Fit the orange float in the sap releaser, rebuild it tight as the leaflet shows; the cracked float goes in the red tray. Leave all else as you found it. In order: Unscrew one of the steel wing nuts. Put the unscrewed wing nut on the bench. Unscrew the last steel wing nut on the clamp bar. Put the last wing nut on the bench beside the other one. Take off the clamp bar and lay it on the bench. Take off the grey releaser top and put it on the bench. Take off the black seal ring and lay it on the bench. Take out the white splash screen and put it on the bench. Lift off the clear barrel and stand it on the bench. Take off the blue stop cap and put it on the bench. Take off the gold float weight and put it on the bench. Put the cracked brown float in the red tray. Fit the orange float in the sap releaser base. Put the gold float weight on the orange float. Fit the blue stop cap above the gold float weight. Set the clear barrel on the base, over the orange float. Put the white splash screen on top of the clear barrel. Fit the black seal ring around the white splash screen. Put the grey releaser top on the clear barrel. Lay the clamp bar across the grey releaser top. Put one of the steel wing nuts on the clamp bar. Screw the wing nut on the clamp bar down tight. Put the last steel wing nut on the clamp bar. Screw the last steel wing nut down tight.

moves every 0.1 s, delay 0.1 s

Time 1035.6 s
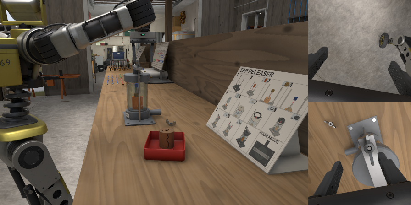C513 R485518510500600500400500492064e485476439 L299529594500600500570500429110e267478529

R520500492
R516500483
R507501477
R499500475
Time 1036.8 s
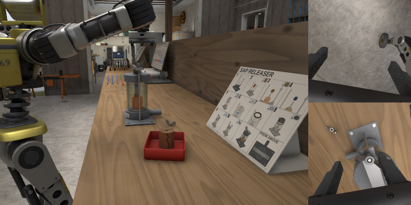C513 R483518506500600500400500492064e485476436 L299529594500600500570500429110e267478529

R517501512
R520501502
R519500491
R515500482
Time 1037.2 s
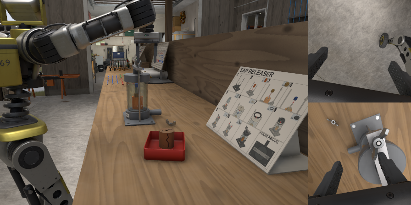C513 R490518510500600500400500492064e485477438 L298529594500600500570500429110e267478529

R507500476
R498500475
R490500480
R483500487
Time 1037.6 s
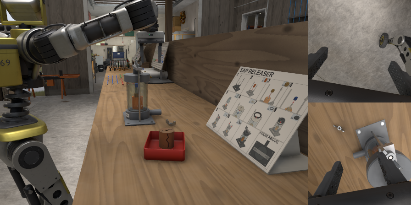C513 R492518500500600500400500493064e486478429 L299529594500600500570500429110e267478529

R480500498
R480500508e499494508
R485500518e499492517
R492500525
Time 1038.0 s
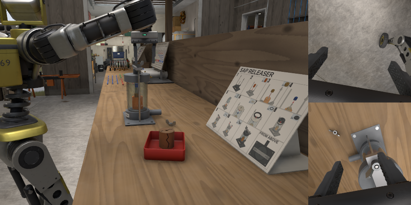C513 R484519500501600500400501493063e485476431 L299529594500600500570500429110e267478529

R502500525
R511500521
R518501511
R520501501
